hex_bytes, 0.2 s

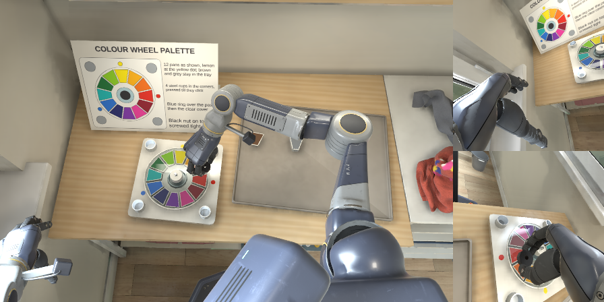R -65 992 405, 1 100 -1, -69 0 -72, 25, tips 15 27 124, 24 67 126, 6 67 125, -10 42 56, -22 42 51. L -377 795 130, 0 100 0, 33 0 -94, 96, tips 15 12 123, 21 -106 124, 4 -106 125, -13 -107 122, -28 -104 102. Base. Camera 1847, 0 91 41, 100 0 0

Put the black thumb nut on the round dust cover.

6A19BA83880180A7FEE5A800800800800800800800800800800800800800800800800800800800800800000800800800800800800800800800800800800800800800800800800
